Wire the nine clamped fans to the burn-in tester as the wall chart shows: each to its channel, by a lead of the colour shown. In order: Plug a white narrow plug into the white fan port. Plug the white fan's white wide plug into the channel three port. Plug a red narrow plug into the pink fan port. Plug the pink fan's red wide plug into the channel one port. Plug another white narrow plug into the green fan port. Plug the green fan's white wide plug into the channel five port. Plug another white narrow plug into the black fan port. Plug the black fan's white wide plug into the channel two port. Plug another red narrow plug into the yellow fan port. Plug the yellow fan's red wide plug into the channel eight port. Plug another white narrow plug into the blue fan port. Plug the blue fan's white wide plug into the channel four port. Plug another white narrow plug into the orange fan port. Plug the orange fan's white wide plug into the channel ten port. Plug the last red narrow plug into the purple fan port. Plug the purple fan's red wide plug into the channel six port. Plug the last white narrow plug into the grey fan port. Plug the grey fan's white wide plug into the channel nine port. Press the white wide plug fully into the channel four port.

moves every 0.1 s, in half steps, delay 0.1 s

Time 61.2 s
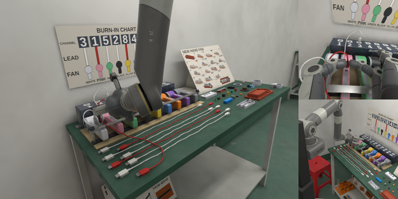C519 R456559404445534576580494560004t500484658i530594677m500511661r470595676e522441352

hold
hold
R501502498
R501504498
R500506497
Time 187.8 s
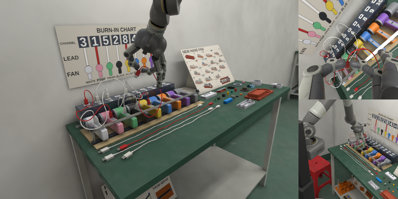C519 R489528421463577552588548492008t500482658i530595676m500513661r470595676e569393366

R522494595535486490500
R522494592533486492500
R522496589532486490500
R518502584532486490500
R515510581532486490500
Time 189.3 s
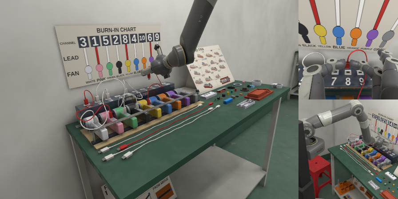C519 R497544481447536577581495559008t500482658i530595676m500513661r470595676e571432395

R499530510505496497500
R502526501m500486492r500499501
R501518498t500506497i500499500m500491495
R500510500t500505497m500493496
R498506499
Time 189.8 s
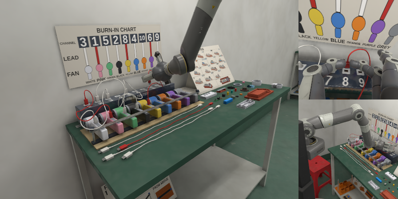C519 R497550483445534576579491561008t500482658i530594676m500513661r470595677e571441397

hold
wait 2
R500500500
R500502500
R500506500
R500510500
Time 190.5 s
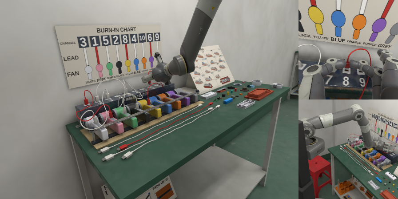C519 R496551483445534576579491561008t500482658i530594676m500513661r470594677e570442397

R500512500
R500510500
R500510500
R500508500
R500506500
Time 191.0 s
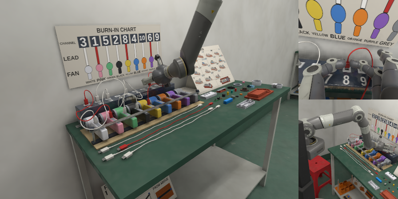C519 R496554483445534576579491561008t500482658i530594676m500513661r470594677e570444398

hold
Ri500501500m500491495
Rt500506496m500490494r500500499
Rt500507496m500488494
Rt500508496m500486493
Rt500511494m500483490r500501500
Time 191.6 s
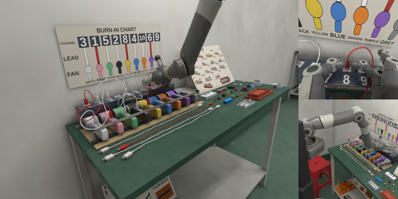C519 R496555483445534576579491561008t500482658i530595676m500513661r470594676e570445398

R500502500497500497500t500512493m500480488
R500502500493500496500t500513493
R502502501486502491500t500512494i500499500m500482489
R500502503482502484500t500508496m500487493r500498501
R500500503477502481500t500507496i500498501m500489494
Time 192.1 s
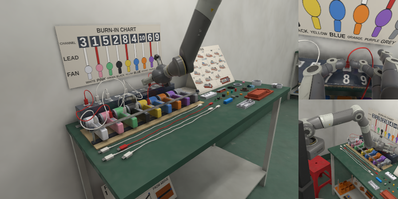C519 R496555483447540574579492561008t500482658i530595676m500513661r470595676e569442397

R500500503474504481500i500499500m500490494r500499500
R500500503474504481500t500508495i500501500m500488493
R499500502476504479500t500509495m500486492r500501499
R499502502476504479500t500510495m500484491
R500502503477502481500i500499500m500485492
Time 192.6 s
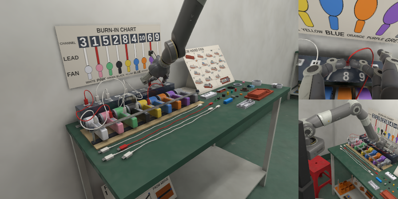C519 R497555484458565564579491561008t500482658i530594676m500513661r470593677e562433391

R500504503479502482500t500508496m500488493
R499506502482502484500t500509495m500486492
R499512502489502491500t500510494i500501500m500484490
R502518501495502496500t500511493m500482489
R503522500t500512493m500480488
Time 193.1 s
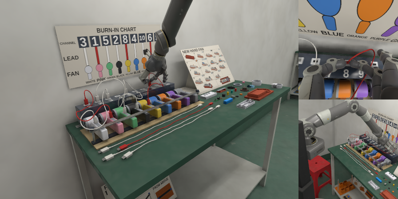C519 R496556484469580552579491561008t500482658i530594677m500513661r470594676e555433386

R503526500t500513493
R503526500
R503528500m500480488
hold
hold
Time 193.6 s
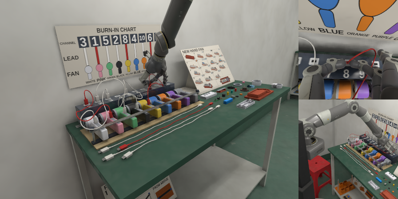C519 R496558484470580552579491561008t500482658i530595677m500513661r470594676e554435386

hold
R503516500
hold
R502510501
R502506501
R500500500
R500496500
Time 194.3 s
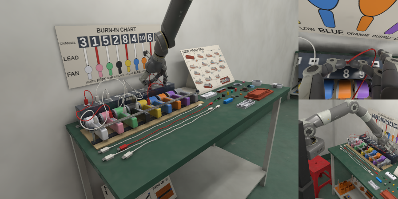C519 R497558484470581551579491561008t500482658i530595677m500513661r470594676e554435386

hold
R502494501t500510494i500499500m500484491r500499501
Rt500507496m500490494
Rm500489494
R500496500t500509495m500487492r500501500
Rt500510494i500501500m500485491
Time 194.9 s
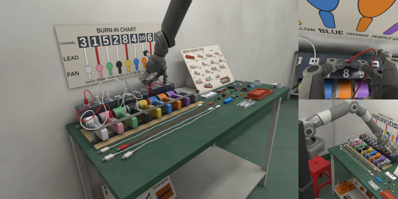C519 R497557484470581551579491561008t500482659i530593677m500513661r470594677e554434386

Rt500508496m500488493
Rt500503499m500496498r500499500
R502498501t500499500i500499500m500501500
Rt500497500m500502500
R500500500t500496500m500504500
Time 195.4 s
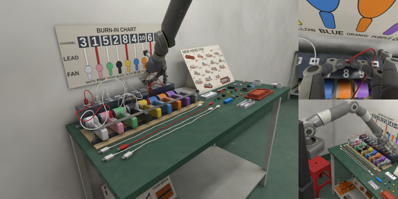C519 R497557484470580551579491560008t500482659i530594677m500513661r470594677e554434386

Rt500495500i500502499m500506500r500502499
Rt500496499i500515492m500507499r500515492
Rt500498499i500520489r500517491
Ri500517490r500521488
Ri500515490m500501500r500518488
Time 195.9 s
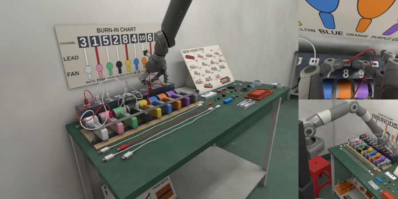C519 R497557484470580551579491561020t500476658i530605671m500520660r470605671e554434386

Ri500512491r500513490
Ri500510493r500507494
Ri500506495
Rt500501500r500503497
hold
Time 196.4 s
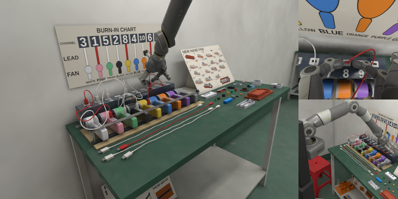C519 R497557484470580551579491561022t500476658i530624658m500521660r470623659e554434386

R501498498
R504494495r500503497
R505486491r500504496
R509472484
R514460478t500496500m500504500
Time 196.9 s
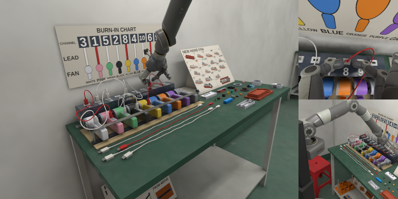C519 R498555483470580551579491561021t500477658i530624657m500521660r470622660e554432386

R521452468t500487500m500512500r500503497
R531448461t500485502m500514502
R540448453498498499500m500511502
R547452448497496497500
R552464447496490492500t500497501r500503497
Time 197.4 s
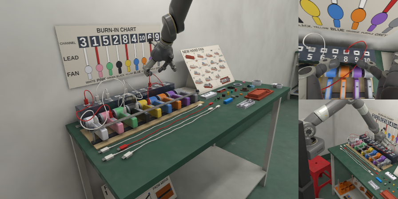C519 R506541472470580551578491561048t500464659i530624657m500535662r470621660e560415380

R554474449496482486500
R557486448496476481500
R561492449495472478500r500503497
R563496451494472476500
R563500451494472476500r500503497
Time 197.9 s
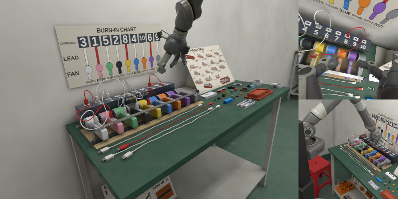C519 R522536457473586544562481576051t500461660i530624657m500536662r470619662e571400375

R564504452492472475500r500503497
R564510452492472475500r500506494
R567516455491472477500
R567520457489474475500
R572526459489476473500e510496501
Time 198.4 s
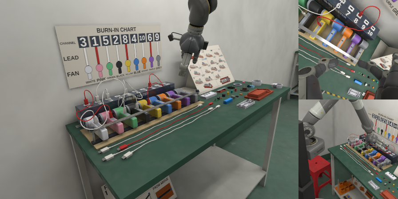C519 R540538444483593532535475590051t500462660i530624657m500536662r470619662e578393371

R569532459489474473500t500505498m500496498e503502503
R570532460491474474500t500512498m500488498e495504503
R570534460491476474500
R569534459489476473500m500489499
R566534459489476473500t500508499
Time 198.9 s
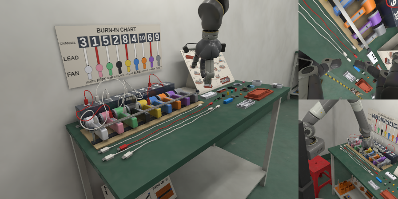C519 R560547432501598522505478597031t500471659i530624657m500526661r470619662e579393372

R569534459491476474500t500505500m500495500
R568534460489476475500t500502500m500496500
R564538462489478475500t500502500
R558544468491482477500t500503500
R549548473493484481500t500501498i500499501m500496498r500505495
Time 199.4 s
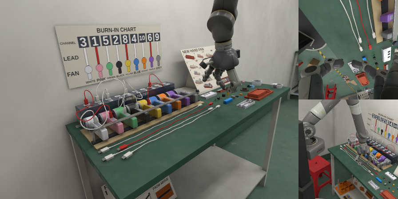C519 R579557421519597514479490597019t500476658i530624657m500519660r470619662e572398373

R542552478493486484500t500502499i500501500m500499500r500506495
R538554483493490486500t500502499i500499501m500497499r500505496
R533552486493492489500i500500499m500502501r500505496
R522540490495494490500r500503497
R514524493498496493500i500504496
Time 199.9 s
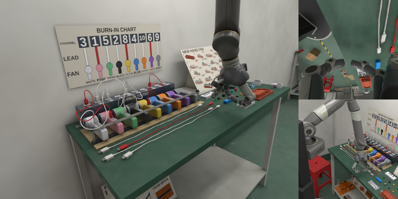C519 R590571416531595510468500595014t500479657i530621660m500517660r470623658e562411379

R505510497i500505496r500502498
Rr500503497
hold
Ri500501499
R500502500r500504496
R500508500
